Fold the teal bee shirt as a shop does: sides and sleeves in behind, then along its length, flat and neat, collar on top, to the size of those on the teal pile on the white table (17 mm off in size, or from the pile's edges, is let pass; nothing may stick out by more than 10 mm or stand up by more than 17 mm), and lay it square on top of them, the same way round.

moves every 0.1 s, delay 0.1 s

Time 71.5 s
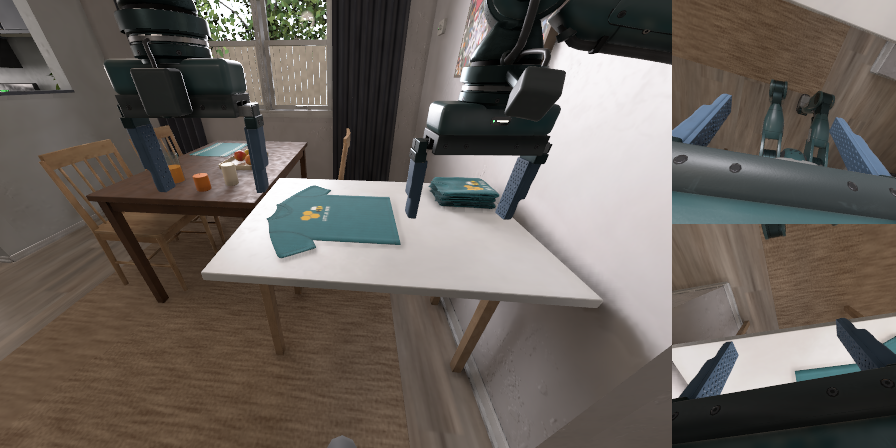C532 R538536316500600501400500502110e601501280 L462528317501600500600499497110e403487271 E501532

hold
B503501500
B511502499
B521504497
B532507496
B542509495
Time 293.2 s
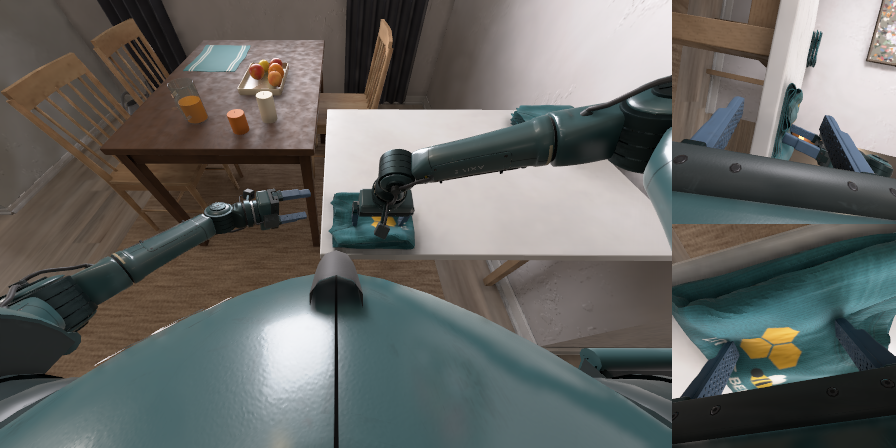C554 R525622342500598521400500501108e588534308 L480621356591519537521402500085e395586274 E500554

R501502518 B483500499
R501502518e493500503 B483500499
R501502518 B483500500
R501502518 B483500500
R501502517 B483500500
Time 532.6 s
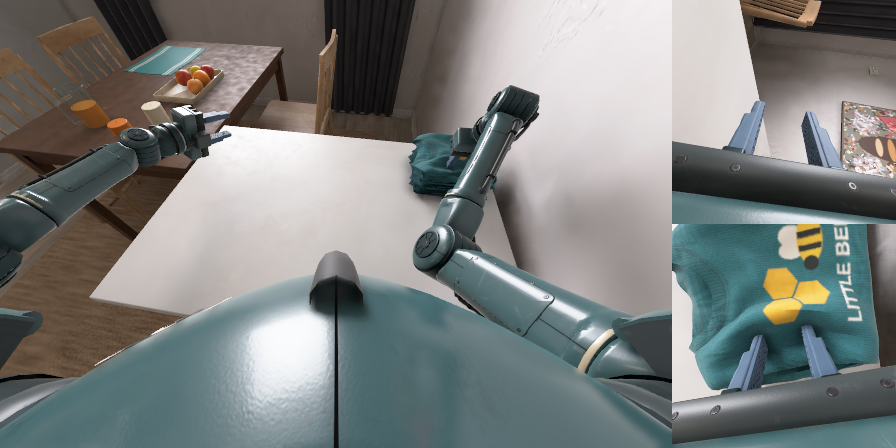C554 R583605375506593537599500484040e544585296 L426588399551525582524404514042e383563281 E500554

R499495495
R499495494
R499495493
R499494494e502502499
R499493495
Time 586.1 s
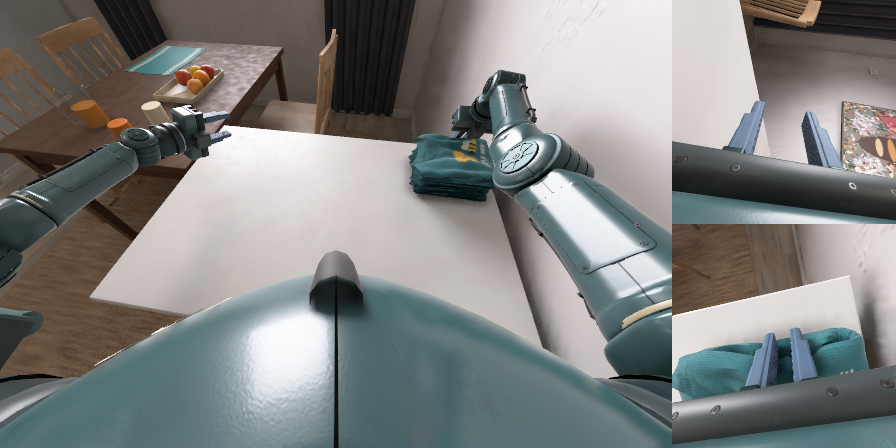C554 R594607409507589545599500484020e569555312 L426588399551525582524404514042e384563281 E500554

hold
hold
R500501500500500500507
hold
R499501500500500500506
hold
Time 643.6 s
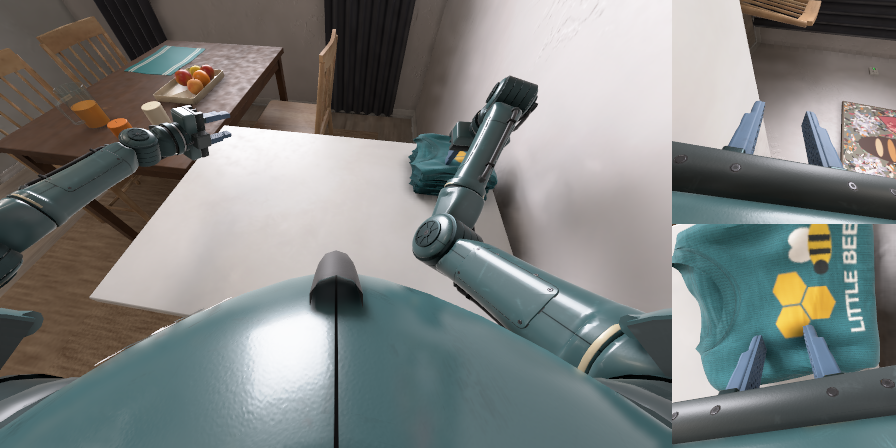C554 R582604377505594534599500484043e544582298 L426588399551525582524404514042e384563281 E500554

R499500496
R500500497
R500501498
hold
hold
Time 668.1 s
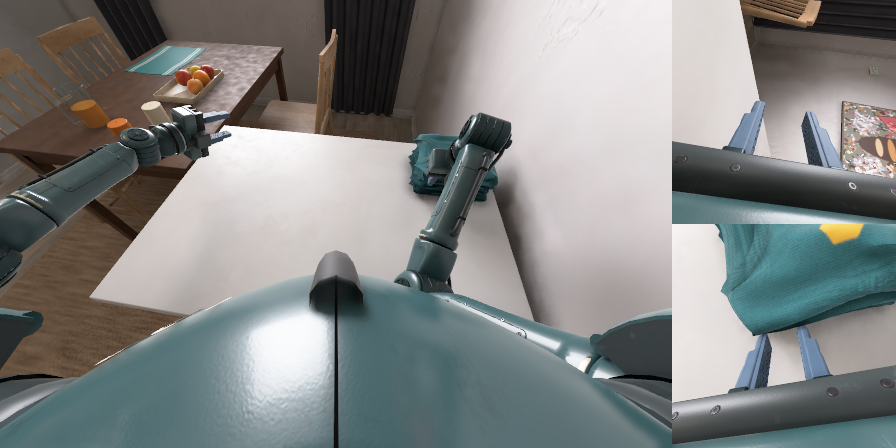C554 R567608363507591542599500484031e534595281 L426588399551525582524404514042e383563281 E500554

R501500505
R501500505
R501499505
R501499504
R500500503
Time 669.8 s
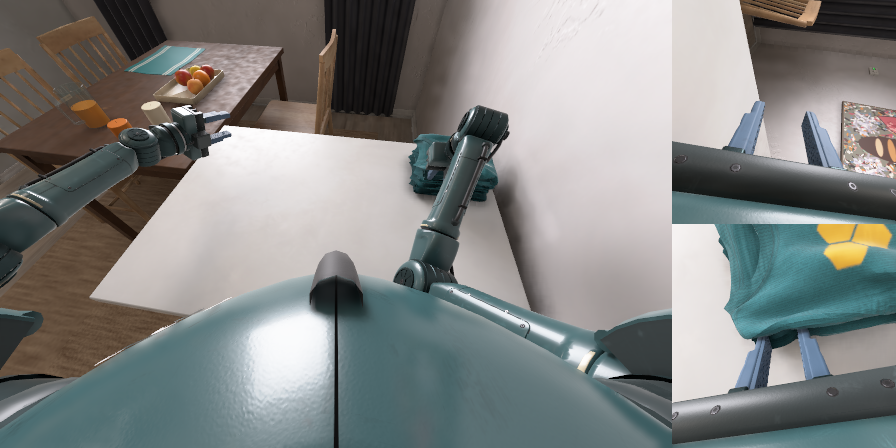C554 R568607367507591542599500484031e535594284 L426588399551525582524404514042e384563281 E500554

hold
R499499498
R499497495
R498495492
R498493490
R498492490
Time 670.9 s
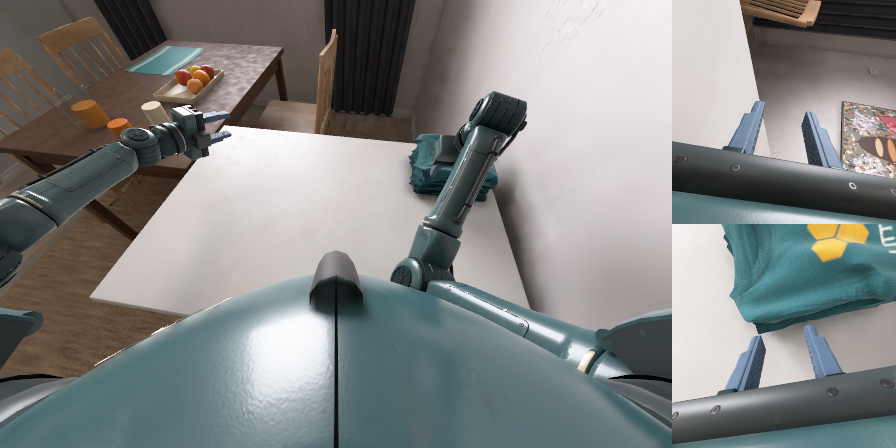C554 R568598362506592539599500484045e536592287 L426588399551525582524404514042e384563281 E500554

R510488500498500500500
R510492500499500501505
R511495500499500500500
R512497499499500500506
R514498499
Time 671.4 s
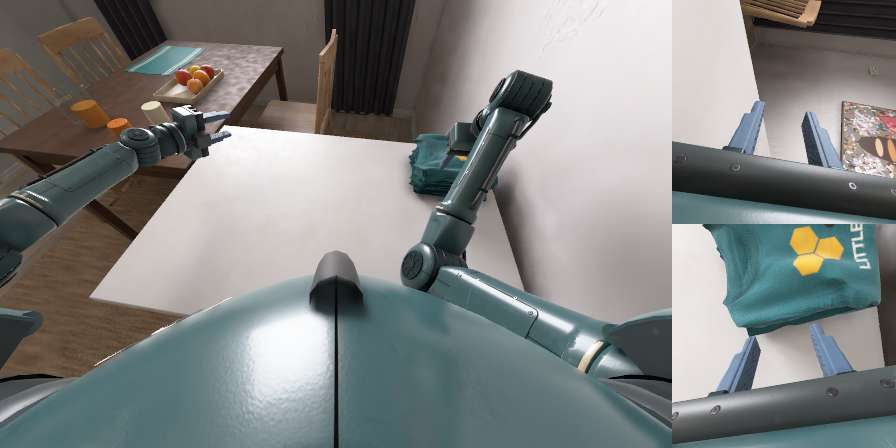C554 R573594362506593537599500484061e539590290 L426588399551525582524404514042e383563281 E500554

R515499499500500500505
R515499498
R514499498
R512499499
R509500500
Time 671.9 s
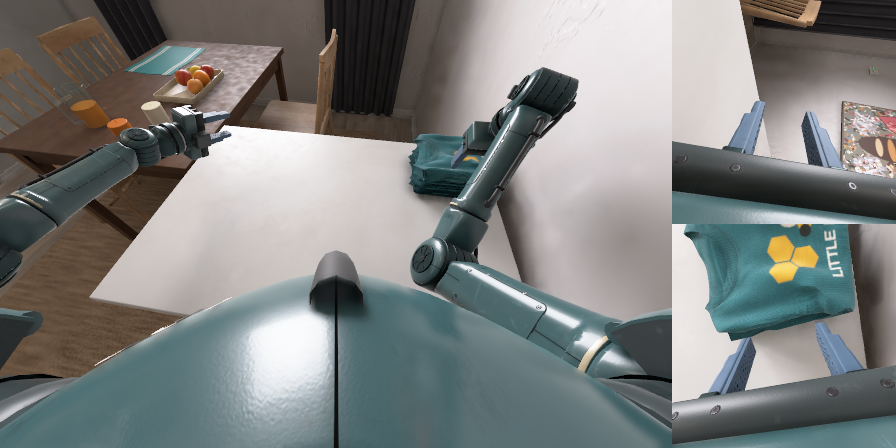C554 R581593361506593537599500484068e544589292 L426588399551525582524404514042e384563281 E500554

hold
R501500500500500500503
hold
hold
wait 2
R498500499501500500496
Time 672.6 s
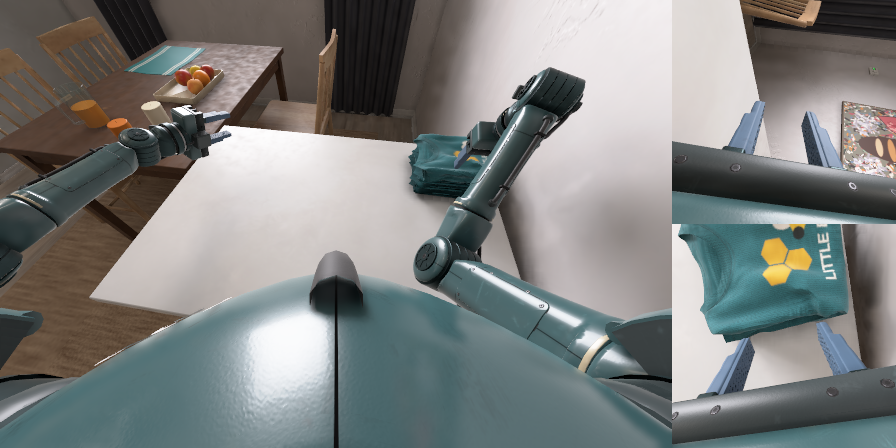C554 R583593361505593537599500484071e545589293 L426588399551525582524404514042e383563281 E500554

R495501499
R492502499500500500494
R490503498500500499500
R488504498501500499494
R487504498501500500500
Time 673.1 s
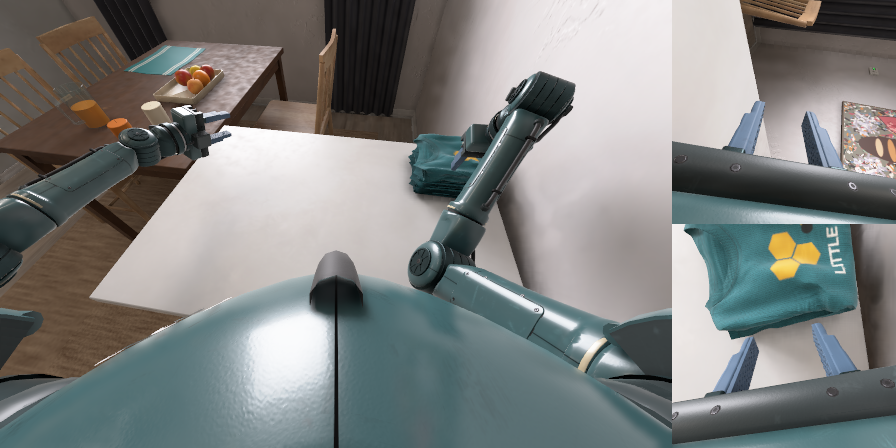C554 R578595360506592538599500484055e541590290 L426588399551525582524404514042e383563281 E500554

R488505498501500500494e494505493
R488506499501500500500
R489505500501500500494
R489505500501500500500
R489507500501500500494
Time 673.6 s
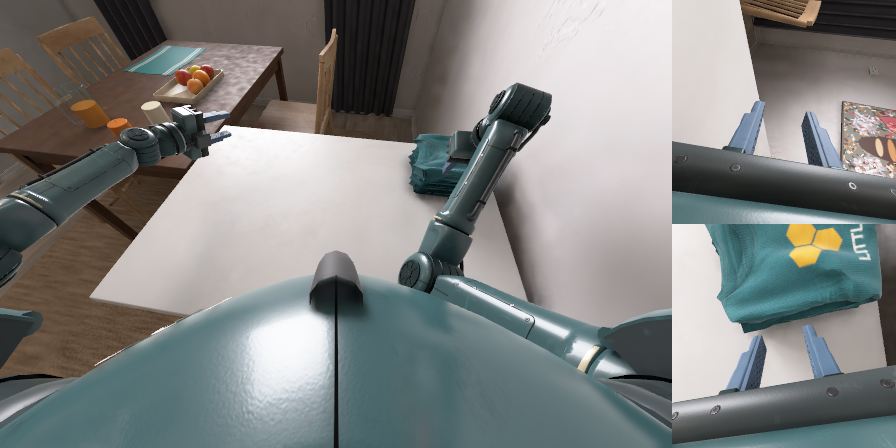C554 R572597360506592540599500484043e537592286 L426588399551525582524404514042e383563281 E500554

R489507500502500500500
R488508501502500500494
R488508501
R490509501501500500494
R493510501502500500500
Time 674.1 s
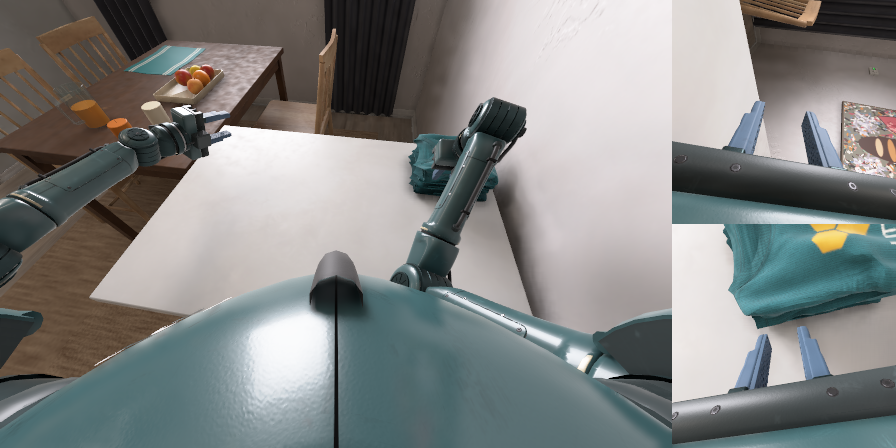C554 R566602360507590542599500484025e533594282 L426588399551525582524404514042e383563281 E500554

R496511500502500500494
R498511500
R500511501
R500511501501500500500
R500510501
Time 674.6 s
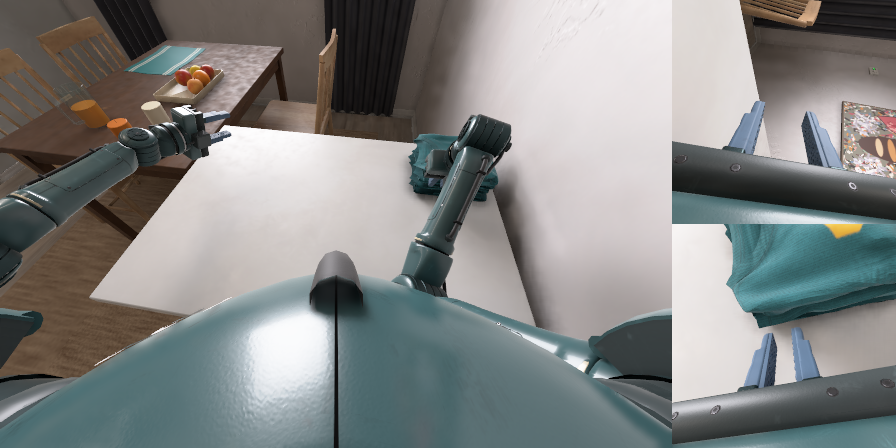C554 R565607361507590544599500484019e531596279 L426588399551525582524404514042e383563281 E500554

R500507501e503504496
R500503501500500500497
R500501500
hold
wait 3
R500500501
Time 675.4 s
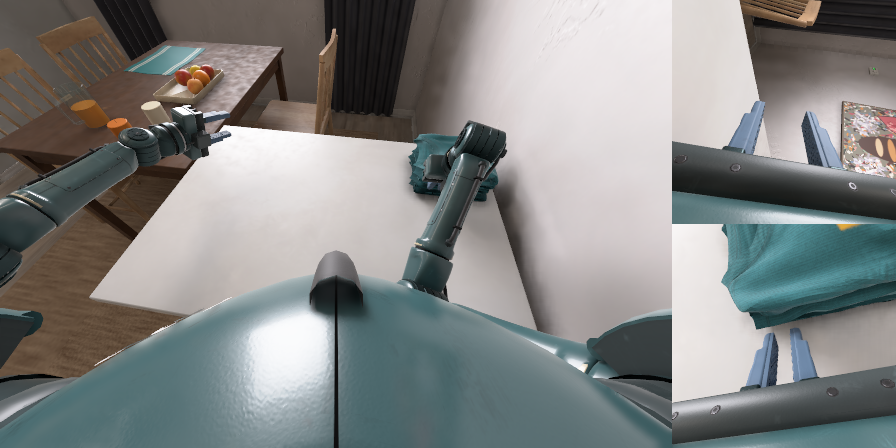C554 R565610361507589545599500484016e532597277 L426588399551525582524404514042e383563281 E500554

R500500502
R501500503
R501500503
R501500504
R501500505
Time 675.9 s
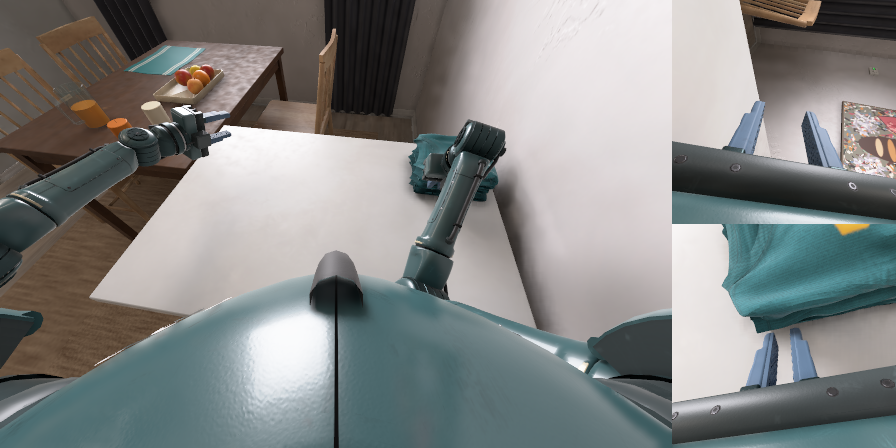C554 R565610362507589545599500484016e532597278 L426588399551525582524404514042e383563281 E500554

R501500505
R501500505
R501499505
R501499505
R501499504
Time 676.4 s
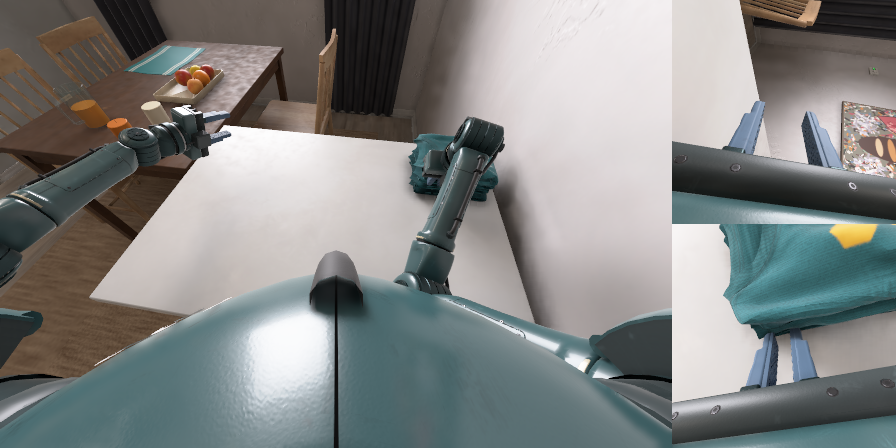C554 R566610365507589545599501484016e533596280 L426588399551525582524404514042e383563281 E500554

R501499504
R500499503
R500500502
hold
hold
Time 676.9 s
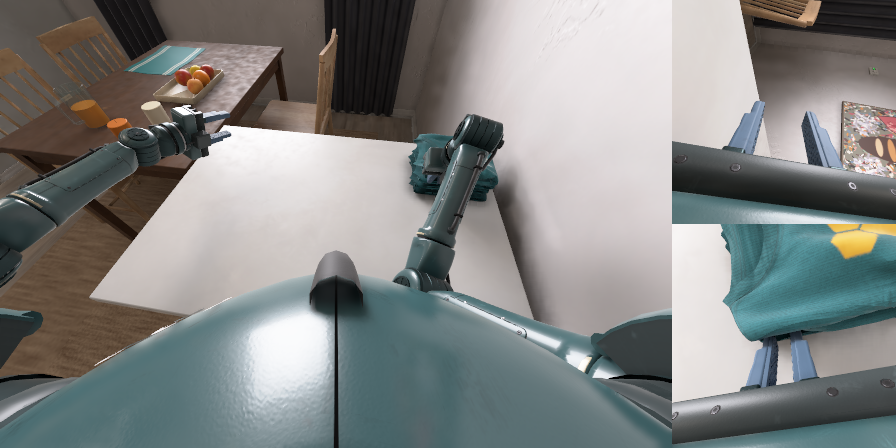C554 R566609367507589545599500484016e534595281 L426588399551525582524404514042e383563281 E500554

hold
R499500497
R499500493
R498500490
R498499489500500500508
R498496491
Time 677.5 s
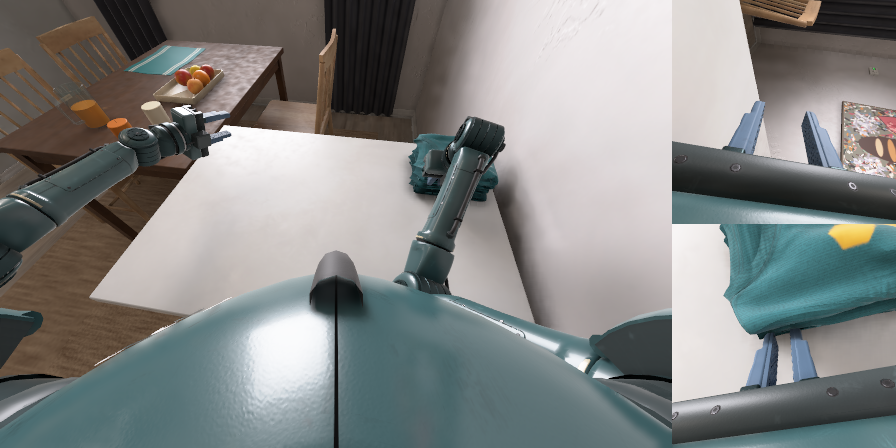C554 R565609364507589545599500484016e533596280 L426588399551525582524404514042e383563281 E500554

R499493493499500500512
R500489495
R500485498498500500512
R502484499
R505486500498500500513
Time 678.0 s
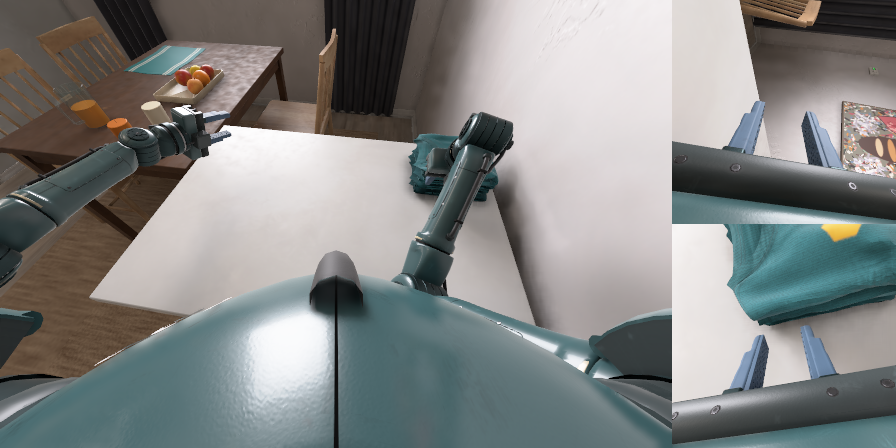C554 R565604360507590543599500484044e532595281 L426588399551525582524404514042e383563281 E500554

R508487500498500500500e510495511
R510487501498500500513
R511488501498500501500
R510490501498500501511
R511492502498500500500
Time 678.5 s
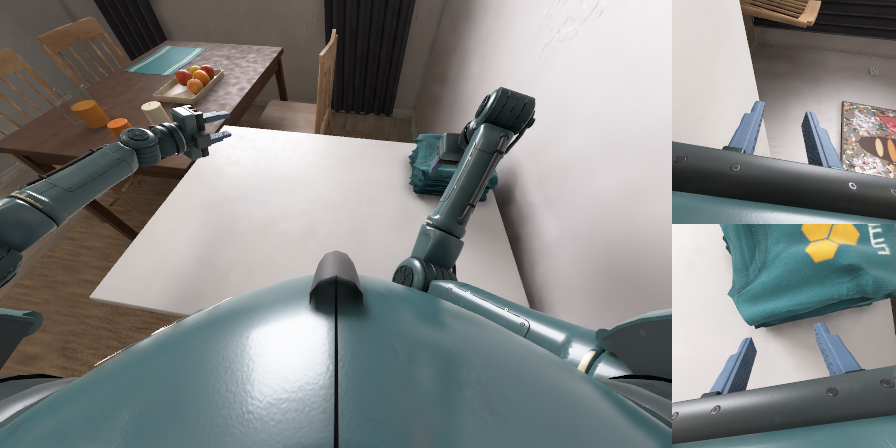C554 R570597361506592540599500484070e537592287 L426588399551525582524404514042e383563281 E500554

R511493503498500500508
R512495503
R511497504499500500503
R509497504
R507498503
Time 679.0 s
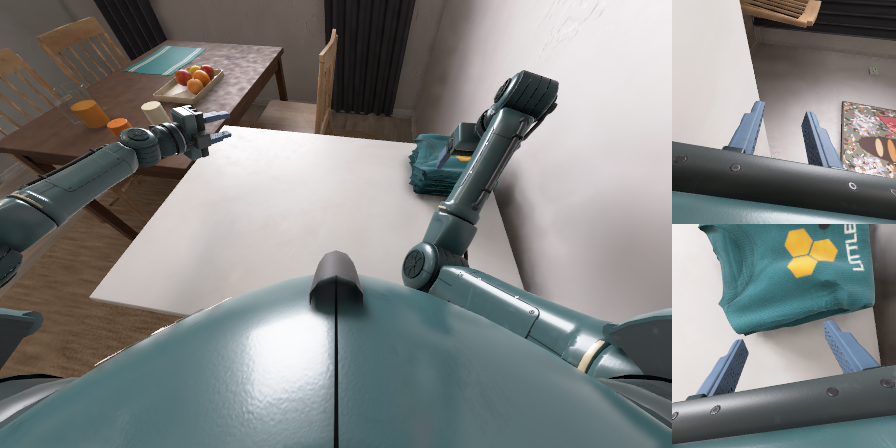C554 R575594362506593537599500484085e540589291 L426588399551525582524404514042e383563281 E500554

R504500502
R501500501
hold
hold
R501500501500500500494
R503500503
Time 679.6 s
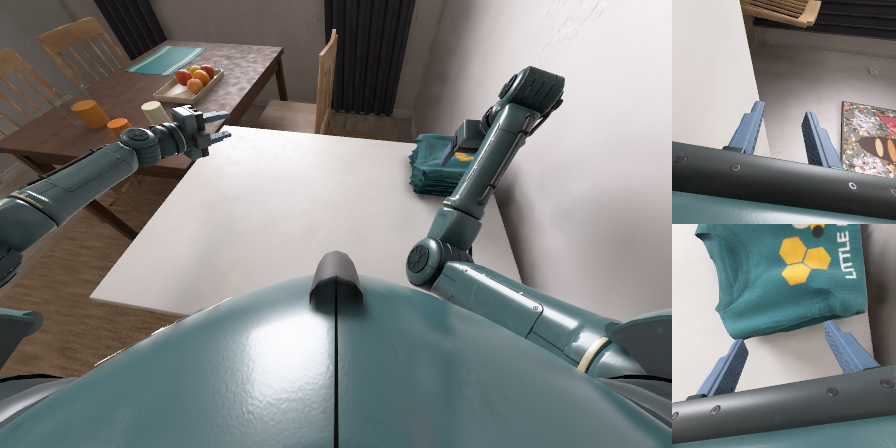C554 R577593363506593537599500484085e542588292 L426588399551525582524404514042e383563281 E500554

R506500504499500500500
R508500505499500500494
R509500506
R509500506499500500494
R509500507
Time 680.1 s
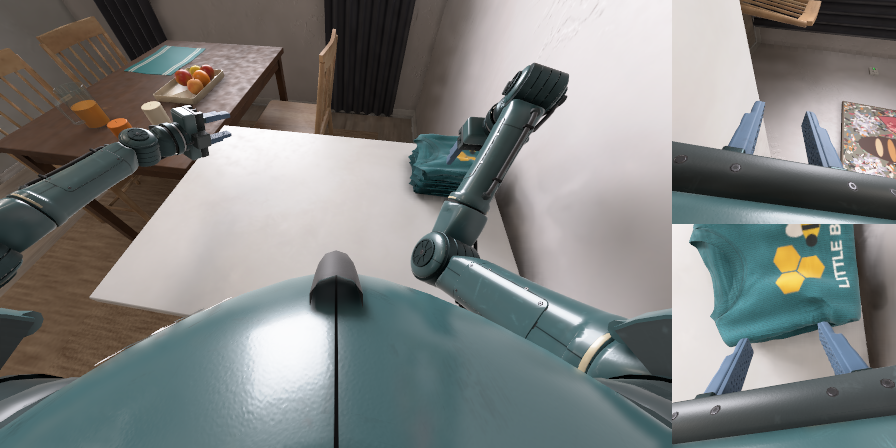C554 R581594366506593536599500484069e545586295 L426588399551525582524404514042e383563281 E500554

R510500507499500500494
R510500506e502493507
R510500506500500500494e500491507
R509500506499500500500
R510500506499500500494
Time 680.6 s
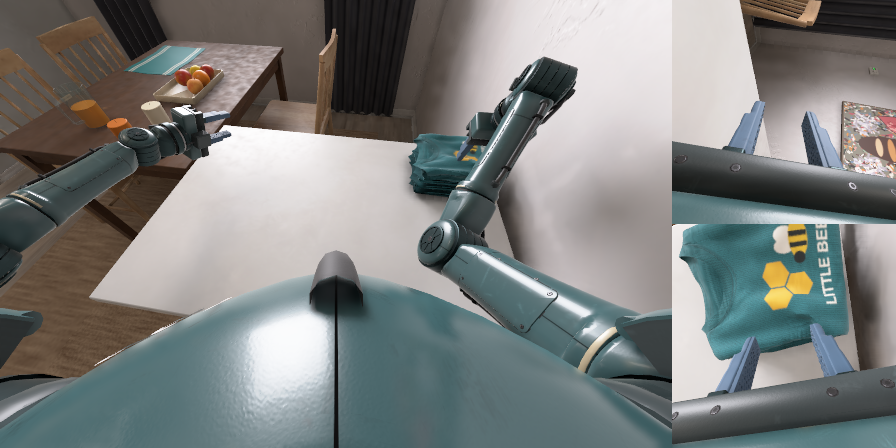C554 R586594369506594535599500484055e547582298 L425588399551525582524404514042e384563281 E500554

R510501506
R511500507499500500494e504491507
R511501508e502489509
R511502507498500500494e504490508
R510503506e505492506
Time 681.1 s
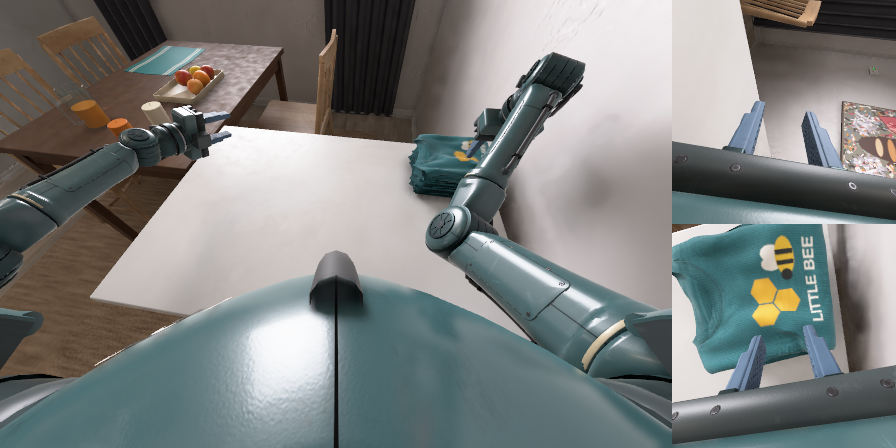C554 R592594373505594532599500485039e550578302 L426588399551525582524404514042e384563281 E500554

R508503505499500500494e503493505
R505505502e499495503
R502505501500500500494e497498501
R500506500e497500500
R499506500500500500494
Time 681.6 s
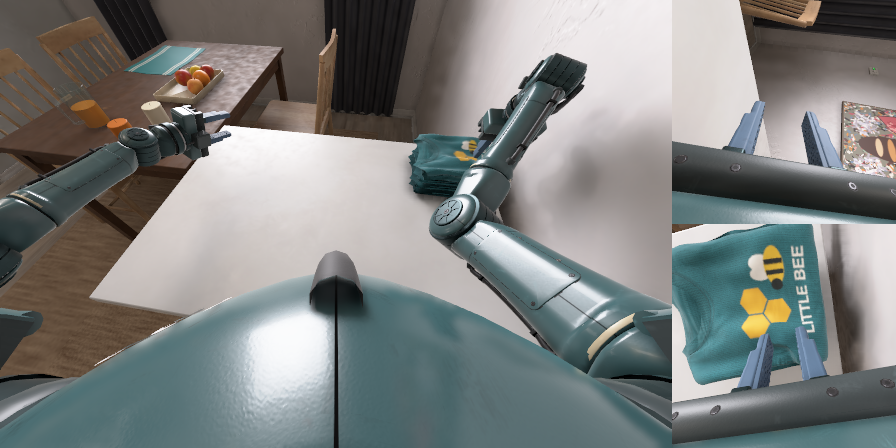C554 R595596375505595531599500485025e550576304 L425588399551525582524404514042e383563281 E500554

hold
R500501500500500500497
hold
hold
R500501500
R500502500
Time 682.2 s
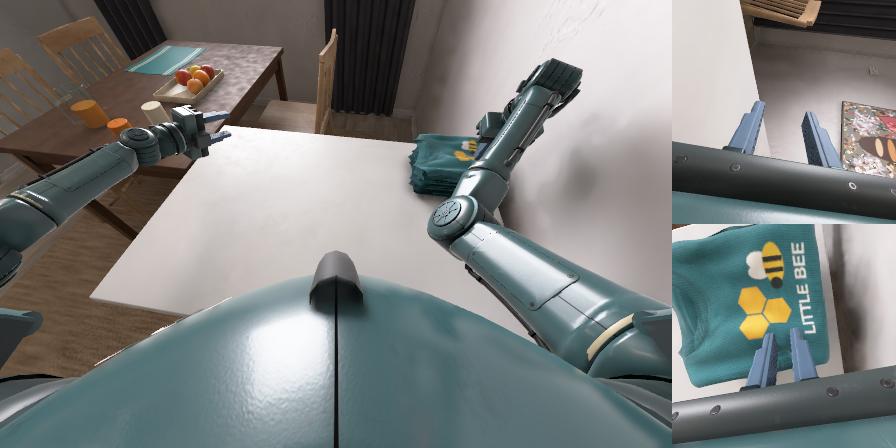C554 R595598375505595531599500485016e550576303 L426588399551525582524404514042e383563281 E500554

R499504499
R498505499
R499505499
R499506499
R498506499
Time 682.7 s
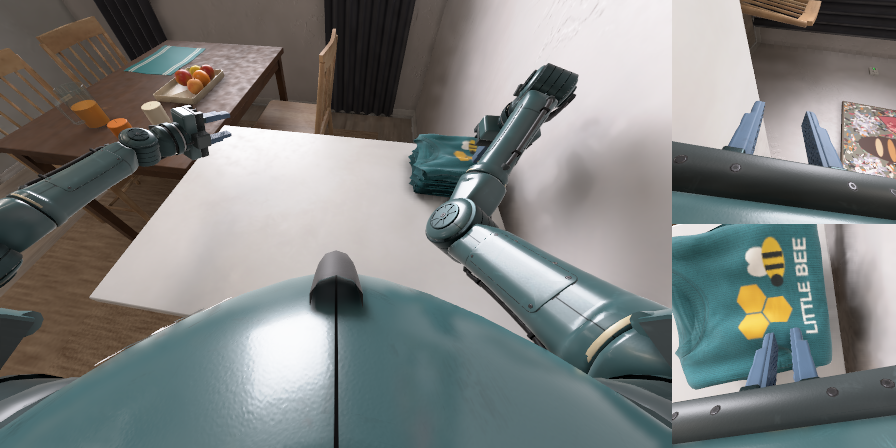C554 R594600374505595531599500485016e549577302 L426588399551525582524404514042e383563281 E500554

R498506499
R499506499
R499505499
R498505498
R498505498
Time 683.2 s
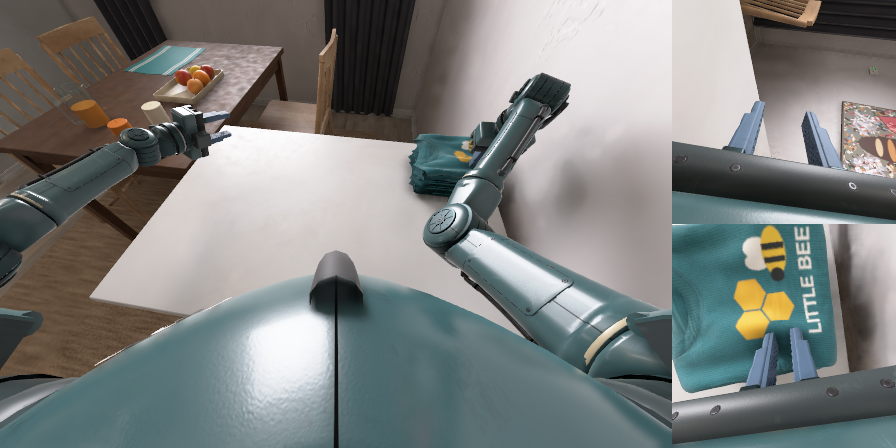C554 R593603374505595531599500485016e548579301 L426588399551525582524404514042e383563281 E500554

R498504499
hold
R499501500
hold
hold
hold
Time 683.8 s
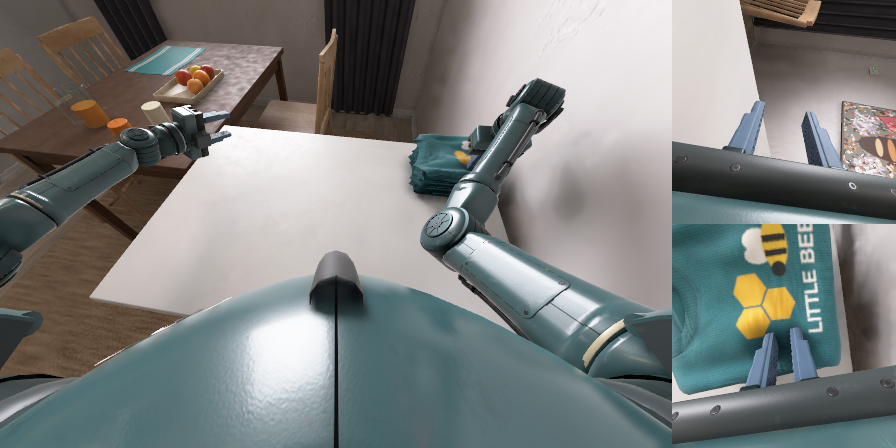C554 R592605373505595531599500485016e547580300 L426588399551525582524404514042e383563281 E500554

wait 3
R500498500
R500495500
R500491500
R500489500500500500506
R500489500
R500488499500500500517
